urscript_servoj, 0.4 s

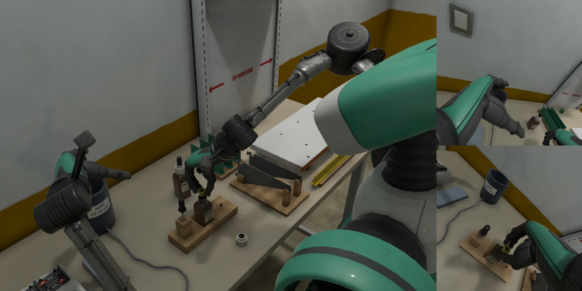R joints -53 147 59 117 66 -62 91, 495 -53 136, -1 0 -100, 100 3 -1, 16, tips 15 29 125, 23 61 125, 7 60 125, -10 41 64, -22 39 57. L joints 45 14 7 107 55 -85 41, 579 152 308, 13 -85 -51, -99 -8 -12, 96, tips 15 12 123, 21 -106 124, 4 -106 125, -13 -107 122, -28 -104 102. Torso joints 238. Base. Camera 13 514 767, 50 -66 -56, -81 -58 -3
servoj([-0.9327, 2.5634, 1.0381, 2.0463, 1.1561, -1.0850, 1.5803]) # right
rq_move(213) # right
set_thumb([0.015, 0.029, 0.125]) # right
set_index([0.023, 0.061, 0.125]) # right
set_middle([0.007, 0.060, 0.125]) # right
set_ring([-0.010, 0.041, 0.064]) # right
set_little([-0.022, 0.039, 0.057]) # right
servoj([0.7801, 0.2497, 0.1186, 1.8728, 0.9612, -1.4771, 0.7142]) # left
rq_move(0) # left
set_thumb([0.015, 0.012, 0.123]) # left
set_index([0.021, -0.106, 0.124]) # left
set_middle([0.004, -0.106, 0.125]) # left
set_ring([-0.013, -0.107, 0.122]) # left
set_little([-0.028, -0.104, 0.102]) # left
set_torso([0.238])
set_base([0.000, 0.000, 0.0000])

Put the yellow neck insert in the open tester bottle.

servoj([-0.9542, 2.5609, 1.0489, 2.0450, 1.1349, -1.0992, 1.5805]) # right
rq_move(222) # right
set_thumb([0.015, 0.032, 0.124]) # right
set_index([0.023, 0.060, 0.125]) # right
set_middle([0.006, 0.059, 0.125]) # right
set_little([-0.021, 0.039, 0.058]) # right
servoj([0.7823, 0.2499, 0.1181, 1.8722, 0.9611, -1.4778, 0.7153]) # left
set_base([0.000, 0.000, -0.0001])
